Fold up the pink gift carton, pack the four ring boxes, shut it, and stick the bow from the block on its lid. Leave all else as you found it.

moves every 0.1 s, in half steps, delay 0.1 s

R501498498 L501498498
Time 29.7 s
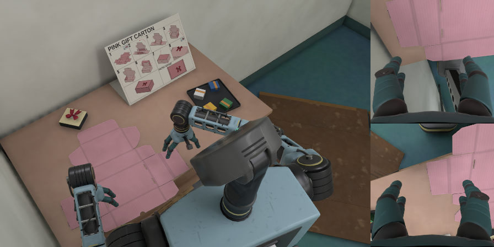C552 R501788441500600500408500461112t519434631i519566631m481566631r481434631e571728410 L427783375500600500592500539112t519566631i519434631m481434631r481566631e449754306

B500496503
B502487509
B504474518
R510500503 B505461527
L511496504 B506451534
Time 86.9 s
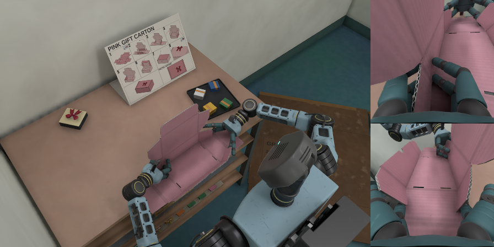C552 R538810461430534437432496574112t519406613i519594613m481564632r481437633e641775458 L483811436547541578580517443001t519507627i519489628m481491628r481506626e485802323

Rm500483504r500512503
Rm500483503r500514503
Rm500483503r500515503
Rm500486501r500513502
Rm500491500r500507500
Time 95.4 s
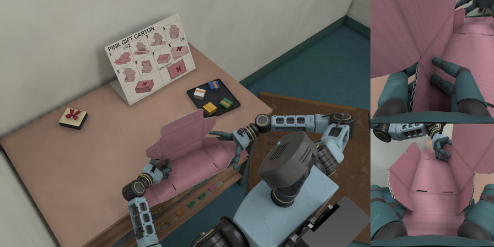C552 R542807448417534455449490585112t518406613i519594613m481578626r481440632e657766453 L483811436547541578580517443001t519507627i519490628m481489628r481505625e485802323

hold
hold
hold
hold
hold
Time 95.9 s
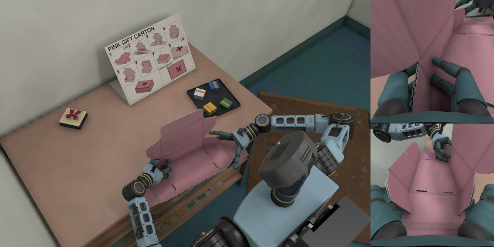C552 R542807448417534455449490585112t518406613i519594613m481578625r481437630e657766453 L483811436547541578580517443001t519507627i519490628m481489628r481505625e485802323

Rr500511502
hold
hold
R497500501m500497501r500505501
Rm500497502r501503501
Rm500497502r501503501
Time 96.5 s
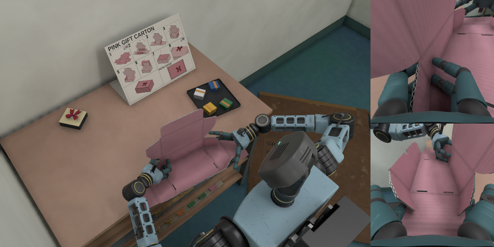C552 R542807448417534455449490585112t518406613i519594613m481577625r481443631e657766453 L483811436547541578580518443001t519507627i519490628m481489628r481505625e485802323

Rm500498501r501503501
hold
hold
R495502497
R491502495
R488502493501500498500
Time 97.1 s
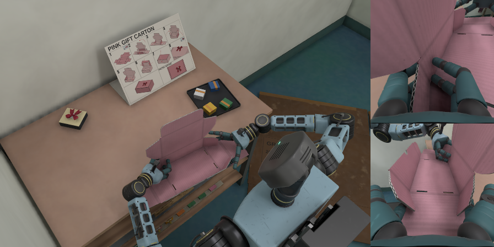C552 R542807448417534455449490585112t518406613i519594613m481575626r481443631e657766453 L483811436547541578580517443001t519507627i519490628m481489628r481505625e485802323

R485502491
R485502491501498498500
R483502490
R485502491501498498500
R485502491
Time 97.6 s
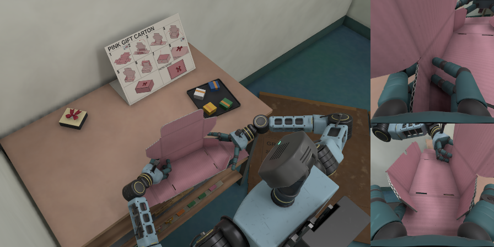C552 R540808446418535455448490585112t518406613i519594613m481576626r481443631e656767453 L484811436547541578580518443001t519507627i519490628m481489628r481505625e485802323

hold
R490502494
hold
hold
hold
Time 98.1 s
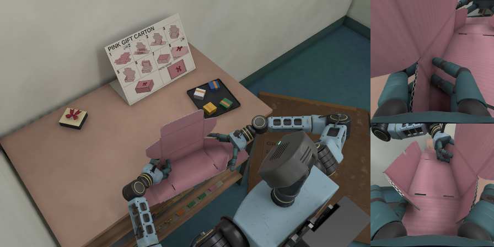C552 R539808445418536454448490585112t518406613i519594613m481577626r481443631e655768454 L483811436547541578580518443001t519507627i519490628m481489628r481505625e485802323

hold
R492496505500504500500
R491492511500508500500
R490488517500512500500
R489486519500514500500
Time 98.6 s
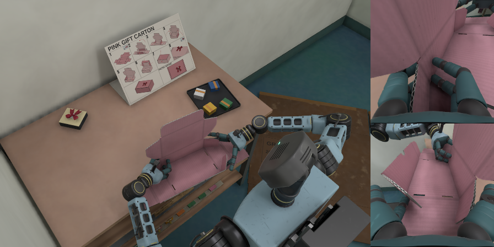C552 R538807446417536456450490586112t518406613i519594613m481576626r481443631e655768454 L483811436547541578580518443001t519507627i519490628m481489628r481505625e485802323

R491490515
Rm500498501
Rm500496502
Rm500495502
Rm500494502
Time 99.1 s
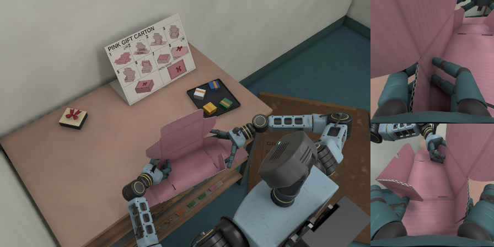C552 R537805449415536460454490588112t518406613i519594613m481573628r481443631e655767454 L483811436547541578580518443001t519507627i519490628m481489628r481505625e485802323

Rm500495502
L497502501500500500500
hold
Rm500499500r500503501
L500502500
Rr500502501 Li500505498
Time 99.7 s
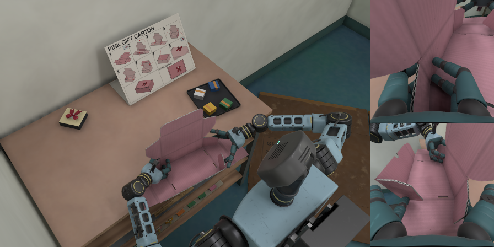C552 R537806449415536460454490588112t518406613i519594613m481569629r481443631e656767454 L483811436547541578580517443001t519507628i519490628m481489628r481505626e485802323

hold
R502500497 L504506498
R502498497 L504514498498498499500
R503498495 L504520498
L504520498
hold
Lm500507497
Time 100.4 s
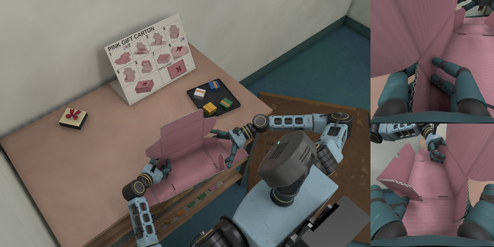C552 R538805449415536461454490588112t518406613i519594613m481569629r481443631e656766454 L483811436547541579580518443001t519507627i519490628m481489628r481504625e485802323

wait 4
R498498499
hold
hold
hold
Rr500501500
Rm500499500r500501500
Rm500502500r500498500
Rm500504499r500496500
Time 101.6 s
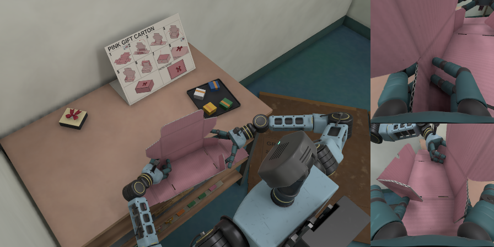C552 R538805448415536461455490588112t518406613i519594613m481569628r481443631e656766454 L483812436547541579580518443001t519507627i519490628m481489629r481504625e485802323

Rm500513493r500485496
Rm500527481r500469484
Rm500530476r500459472
Rt500499499m500517486r500463469
Rm500504496r500485488
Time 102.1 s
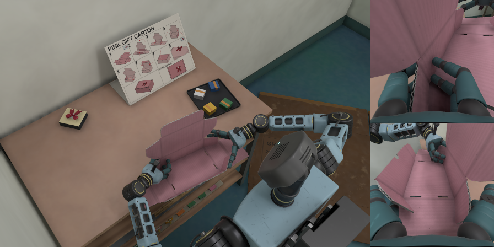C552 R538805448415536461455490588112t518406613i519594613m481591615r481416621e656766454 L483812436547541579580518443001t519507627i519490628m481489629r481504625e485802323

Rm500496504r500504503
Rm500488510r500513512
Rm500486511r500513512
Rm500501500r500514511
Rm500505496r500515510
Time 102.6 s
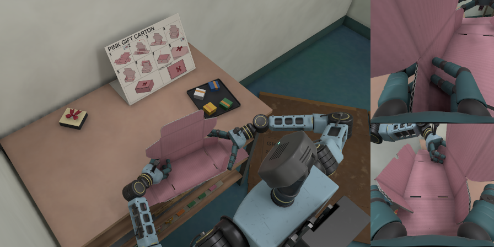C552 R538805448415536461455490589112t518406613i519594613m481587619r481411617e656766454 L483812436547541579580518443001t519507627i519490628m481489629r481504625e485802323

Rm500502498r500515509
Rm500491506r500516508
Rm500485510r500516507
Rm500485509r500501500
Rm500484509r500499500
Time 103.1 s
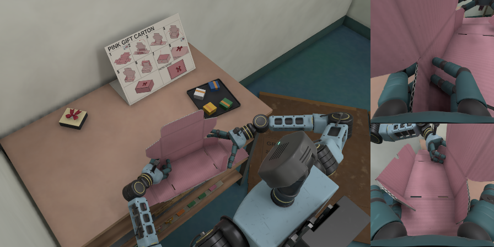C552 R538805448415536461455490589112t518406613i519594613m481583622r481429629e656766454 L483812436547541579580518443001t519507627i519490628m481489629r481504625e485802323

Rm500484508r500503501
Rm500484507r500509503
Rm500483506r500513505
Rm500483505
Rm500483505
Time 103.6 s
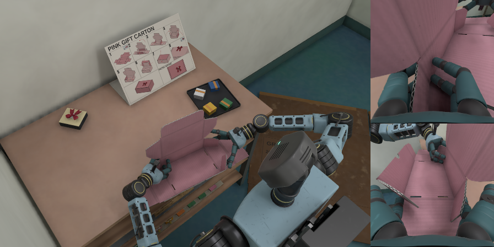C552 R538805448415536461455490589112t518406613i519594613m481564632r481432630e656766454 L483812436547541579580518443001t519507627i519490628m481489629r481504625e485802323

Rm500483504
R497502498500500500500m500484503
Rm500488502
hold
hold
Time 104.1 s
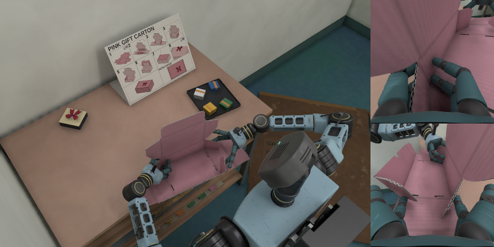C552 R538805449415536461455489589112t518406613i519594613m481552636r481438633e656766454 L484812436547541579580518443001t519507627i519490628m481488629r481504625e485802323

Lr500500501
R503502495
R524506487500494500500
R539506482500492500500
R535506484m500493501r500503501
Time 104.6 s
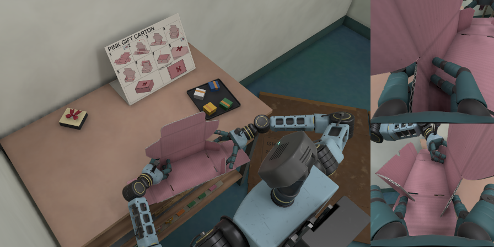C552 R540805447416536460454489588112t518406613i519594613m481551636r481439633e657765453 L484812436547541578580518443001t519507627i519490628m481488629r481504625e485802323

Rm500492501r500504501
Rm500491501
Rm500490501
Rm500490501
Rm500490501
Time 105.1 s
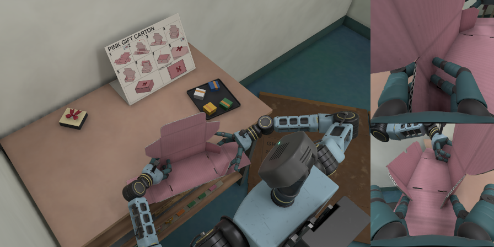C552 R544806446416536458452489587112t518406613i519594613m481546637r481442634e660763452 L484812436547541578580517443001t519507627i519490628m481488629r481504625e485802323

Rm500490500 L497502501500500500500
Rm500490500
Rm500490500
Rm500491500r500502501
Rm500491500r500504501 L501502498m500507497
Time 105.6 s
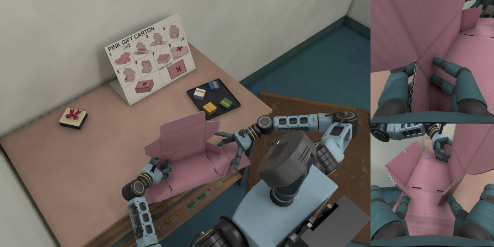C552 R543806446416536458452489587112t518406613i519594613m481538637r481442634e660763452 L483811436547541578580517442002t519508628i519490628m481489629r481504625e485802323

Rm500491500r500506501
Rm500501500r500498500 Lr500498500
Rr500500501
Rr500502502
Rr500498500
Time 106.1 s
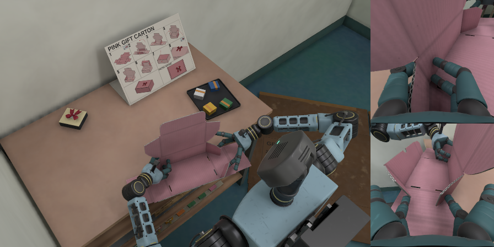C552 R543806446416536458452489587112t518405613i519594613m481536637r481443635e660762452 L483811436547541578580518442002t519508628i519490628m481489629r481504625e485802323

Rr500495499
Rr500491497
hold
Rr500494498
hold
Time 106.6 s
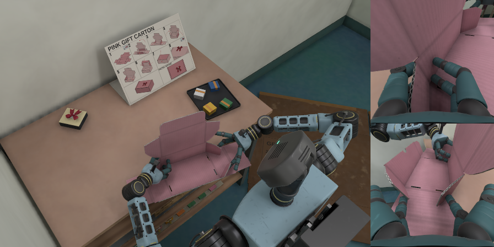C552 R543806446416536458452489587112t518405613i519594613m481537637r481437633e660762452 L483811436547541578580518442002t519508628i519490628m481489629r481504625e485802323

Lm500506497
hold
hold
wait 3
R502500497
hold
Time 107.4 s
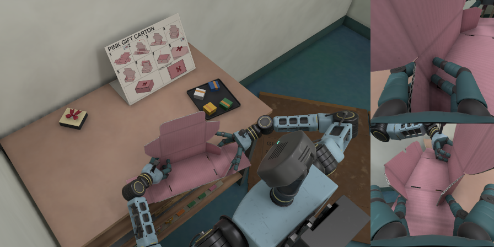C552 R543806446416536458452489587112t518405613i519594613m481537637r481434632e660762452 L483811436547541578580518442002t519508628i519490628m481488629r481504625e485802323

hold
hold
Rm500506497r500494496
Rr500498498
Rm500506497r500508502
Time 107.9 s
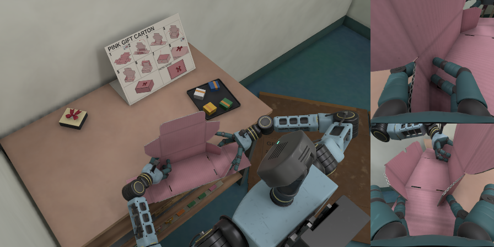C552 R544806446416536458452489587112t518405613i519594613m481540636r481432631e660762452 L483811436547541578580518442002t519508628i519490628m481488629r481504625e485802323

Rm500506497r500513504
Rm500506497r500514504
Rm500504497r500511503
Rm500501498r500509502 Lr500497499
Rr500509501
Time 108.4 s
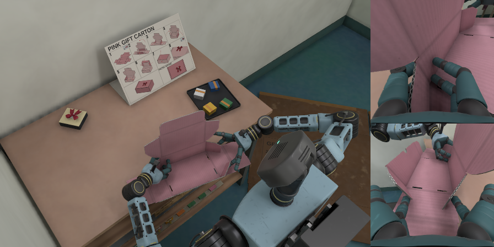C552 R544806446416536458452489587112t518405613i519594613m481548632r481445635e660762452 L483811436547541578580517442002t519508628i519489628m481489629r481504625e485802323

Rm500499499r500509501 Li500506497
Rm500500499r500508501
Rm500501499r500508500
Rm500501499
Rm500501498r500504499
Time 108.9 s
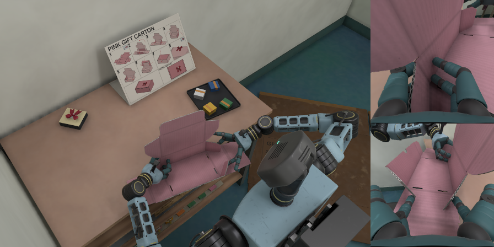C552 R544806446416536458452489587112t518405613i519594613m481550630r481455636e660762452 L483811436547541578580517443002t519508628i519489628m481489629r481504625e485802323

Rr500503499 Lm500505498
Rm500500498r500502498
Rm500501498 L500506500
Rr500503499 L500510500501500498500
Rr500506499e500512496 L500512500
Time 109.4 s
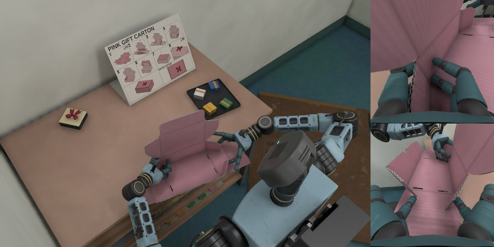C552 R544806446416536458452489587112t518405613i519594613m481552627r481458634e660762452 L483811436547541578580517443002t519508628i519489628m481489629r481504625e485802323

R498498499m500501499r500508499e504524489
Rm500501498r500510499e506536483
Rr500512499e504544477
Rr500513498e506550471
Rm500499499r500511498e504560465
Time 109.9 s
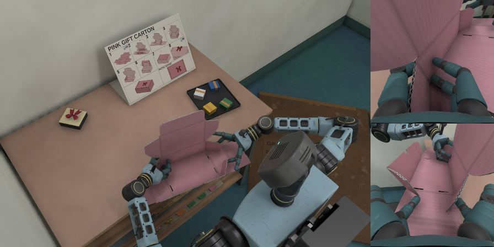C552 R544806446417536458452489587112t518405613i519594613m481554625r481468633e661767450 L484811436548540578580517442002t519507628i519489628m481489629r481504625e485802323

Rm500498499r500508497e501568459
R499502497502502501500m500497499r500503497e500570453
R499500490504510500500r500498498e506550455 L500514500
R499500483509516501500r500494501e517520464 L500518500
R499498478509520501500
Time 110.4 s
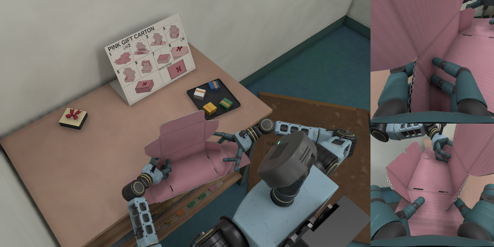C552 R544806445415536461454488588112t518405613i519594613m481552624r481476629e661779442 L484812436548540578580517442002t519507628i519489628m481489629r481504625e485802323

R498498485508516502500m500499500r500496502 Lm500507497r500500501
R497498489m500499500r500496502
R496500495m500498499r500495501
Rm500497499r500494501
Rr500498500
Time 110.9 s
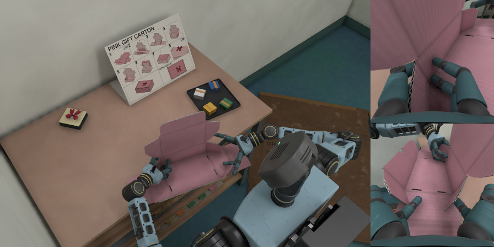C552 R543806443412536469461483591112t518405613i519594613m481550624r481469632e665778439 L484812436548540578580518442002t519507628i519489628m481488629r481504624e486802323

Rr500501500 L497502501500500500500
hold
Rr500503499
Lr500499501
hold
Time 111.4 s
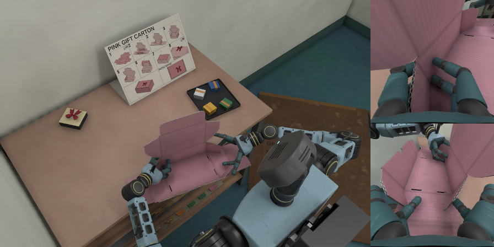C552 R543806443412536469461484591112t518405613i519594613m481548623r481470631e664778439 L483811436548540578579518442002t519508628i519489628m481489629r481505625e485802324

L501506498i500506498
R501500494503504499500 L501514498500496500500
R500500488504510500500 L501518498497496501500
R500500481507514500500 L501520498
R496500479509518501500 Li500506497
R494500475511520502500r500499501
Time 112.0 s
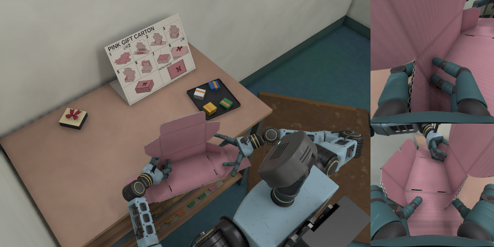C552 R543806441411537475466481592112t518405613i519594613m481548623r481471631e666776439 L484812436547540578580518443002t519507628i519489628m481488629r481504625e486802323

R492498474510518503500
R492496481507512504500r500498501
Rr500497501
hold
Rr500497500
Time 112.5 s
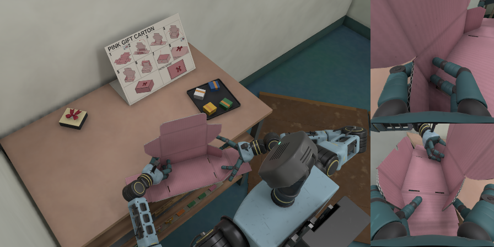C552 R543805438408537485475476594112t518405612i519594613m481548623r481470632e667770440 L484812436547540578580518442003t519507627i519488628m481487629r481503625e486802323

hold
hold
R498500508500496500500 L500512500
R499502518501492498500e495484516 L500506500500498500500
R496502537501484498500r500501499
R494500552500478500500r500503499
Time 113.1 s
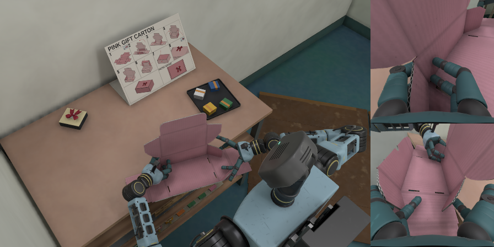C552 R543805439408537484474476593112t518405612i519594613m481548623r481469632e667770441 L484812436548541578580518442003t519507627i519488628m481487629r481503625e485802323

R492498560499472502500m500499500r500503499 L501506498
R488496563499470502500m500498499r500501500
R487496553499472502500
R489496533
hold
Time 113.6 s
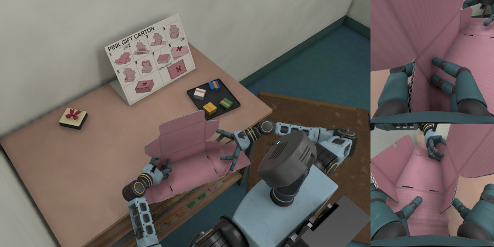C552 R541806450413537468458476587112t518405612i519594613m481546623r481471631e661779442 L484811436547540578580518443002t519507628i519489628m481488629r481504625e486802323

hold
Lm500507497
hold
L501500498500500500500
hold
Lr500499500
